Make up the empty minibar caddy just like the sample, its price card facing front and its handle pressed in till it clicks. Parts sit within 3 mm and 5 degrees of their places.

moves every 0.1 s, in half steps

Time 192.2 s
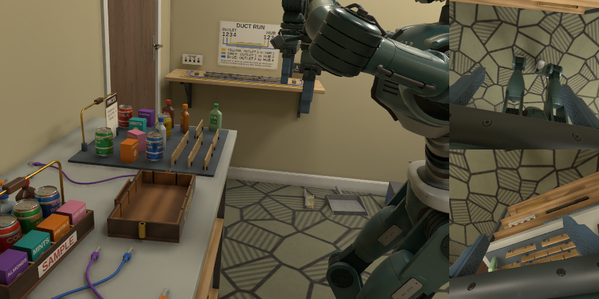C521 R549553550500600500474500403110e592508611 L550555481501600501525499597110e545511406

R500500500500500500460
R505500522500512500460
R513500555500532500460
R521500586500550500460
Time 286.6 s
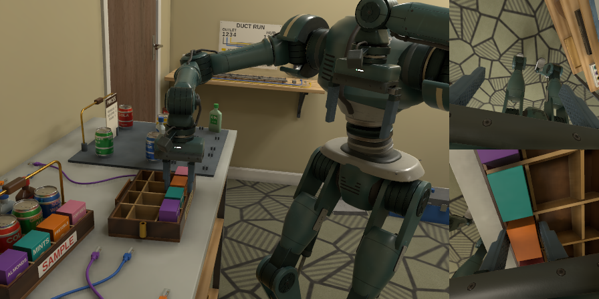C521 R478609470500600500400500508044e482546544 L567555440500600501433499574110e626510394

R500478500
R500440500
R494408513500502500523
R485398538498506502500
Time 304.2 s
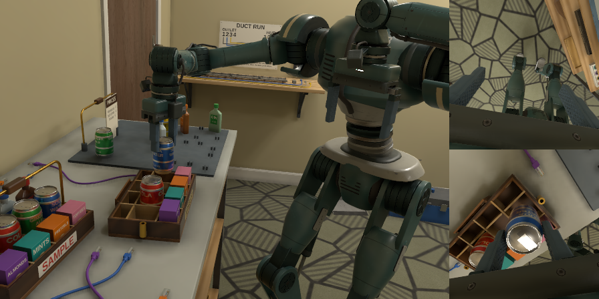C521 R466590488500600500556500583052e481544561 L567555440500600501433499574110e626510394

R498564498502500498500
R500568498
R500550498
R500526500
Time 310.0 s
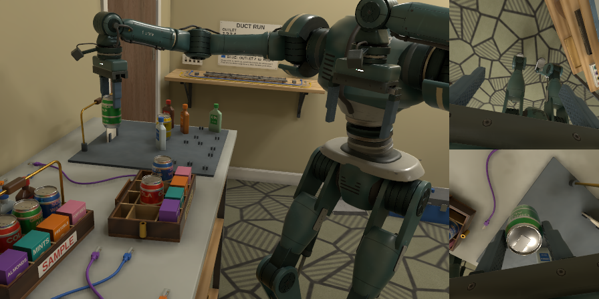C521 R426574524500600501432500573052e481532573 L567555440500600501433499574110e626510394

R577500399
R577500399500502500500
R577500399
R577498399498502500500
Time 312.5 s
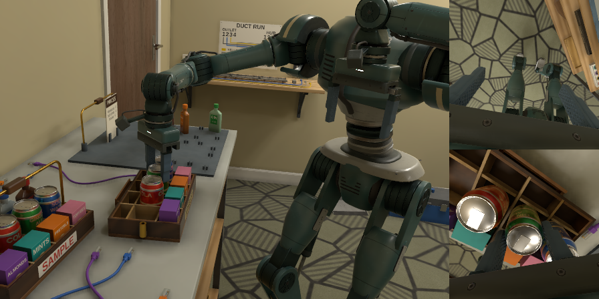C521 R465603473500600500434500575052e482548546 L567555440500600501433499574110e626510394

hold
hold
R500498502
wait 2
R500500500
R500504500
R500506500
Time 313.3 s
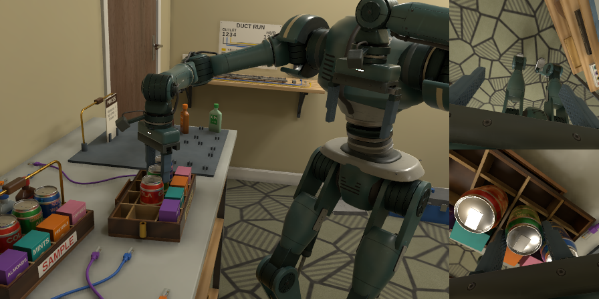C521 R465603473500600500434500575052e482548546 L567555440500600501433499574110e626510394

hold
hold
R500508500500500498510
R500508500500500498509
hold
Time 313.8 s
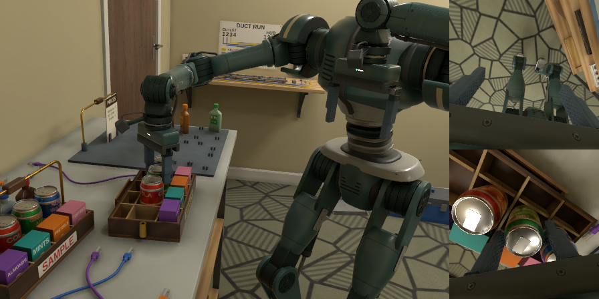C521 R465604473501600501434500575061e482548546 L567555440500600501433499574110e626510394

hold
R500480500
R500446500
R494422517500494502506
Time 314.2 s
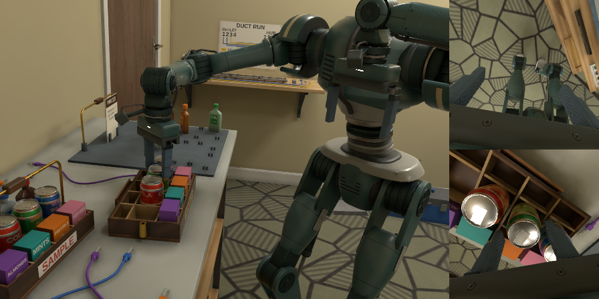C521 R465597473501600500434500575061e482546546 L567555440500600501433499574110e626510394

R488422548500486500500
R480444579500476500500
R473472602500470500500
R471492615500466500500
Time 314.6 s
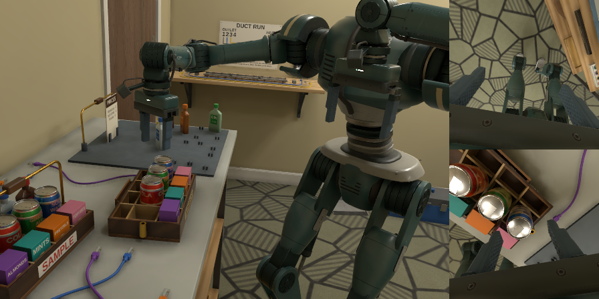C521 R460587491500600500421500562067e480541560 L567555440500600501433499574110e626510394

R471500619500464500500
R471500617500464500500
R469500617502464500500
R469498617502464500500
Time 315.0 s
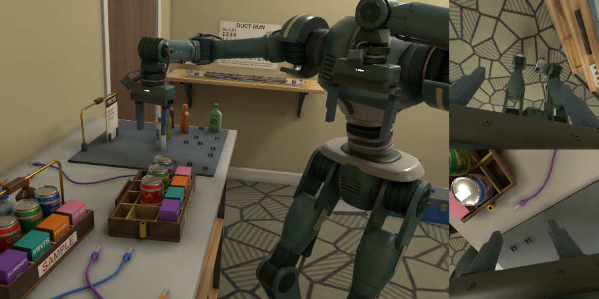C521 R454587515500600500408500539067e484538581 L567555440500600501433499574110e626510394

R471498617500464500500
R471500617500464500500
R469500619500464500500
R469498617500464500500
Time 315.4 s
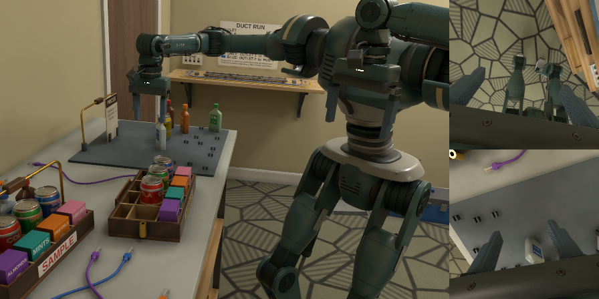C521 R448587540500600500401500515067e492533599 L567555440500600501433499574110e626510394

R469498617500464500500
R469498617500464500500
R471500615502466500500
R474500606502468502500
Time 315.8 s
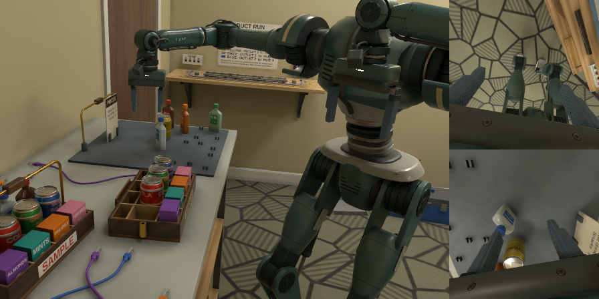C521 R442586564500600500401500490067e501527609 L567555440500600501433499574110e626510394

R477500588500472502500
R484498561500480500500
hold
R499500504
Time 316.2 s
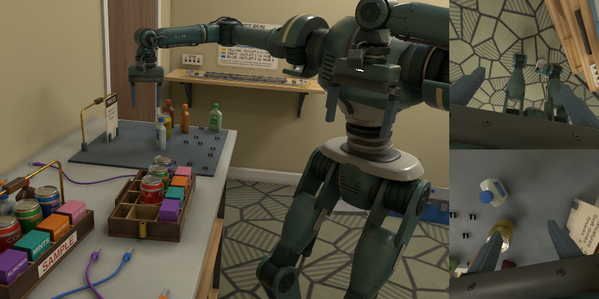C521 R440586575500600499402500478067e504525613 L567555440500600501433499574110e626510394

hold
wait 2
B500501499
B504505490
B511512475
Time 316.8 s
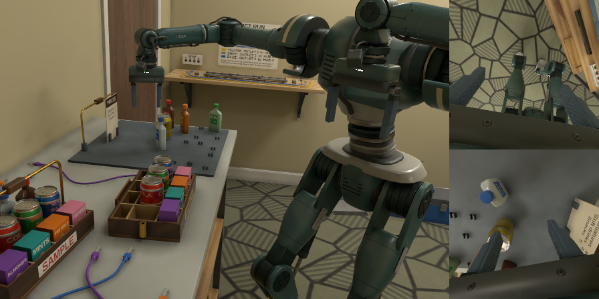C521 R440586575500600500402500479067e505525613 L566554440500600501434499575110e625510393

B519521459
B525526448
B527528444
B525526449
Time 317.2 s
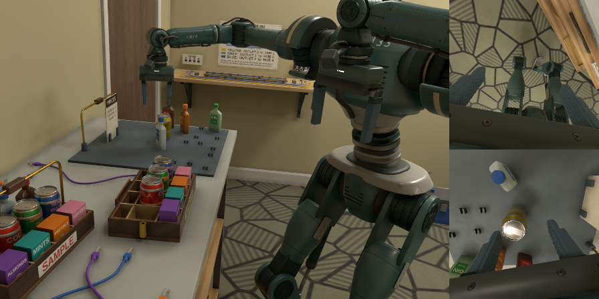C521 R449586584500600500400500493067e518525612 L555555432500600501445499583110e607510378

B519521459
B511512476
hold
hold
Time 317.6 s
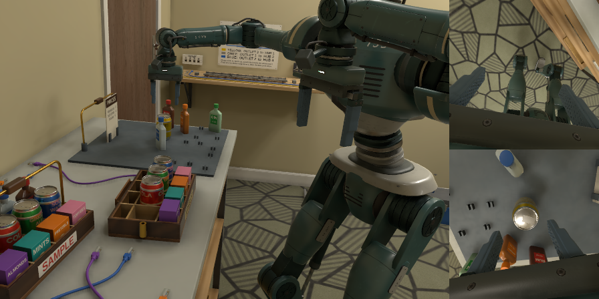C521 R454586588500600500400500501067e525525611 L547555428500600501452499587110e595510370

hold
hold
hold
hold
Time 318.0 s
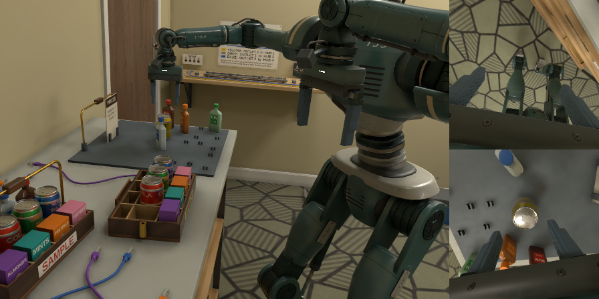C521 R454586588500600500400500501067e525525611 L548555429500600501451499587110e595510370

hold
R498524498502498500500
R495546495504496499500
R496560497
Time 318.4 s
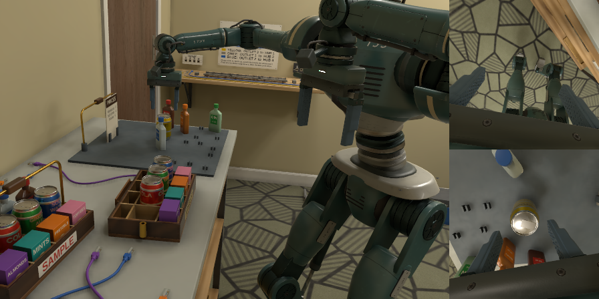C521 R453592587500600501400500499067e524526610 L548555429500600501451499587110e595510370

R498560498
R500552500
R500538500
R500520500
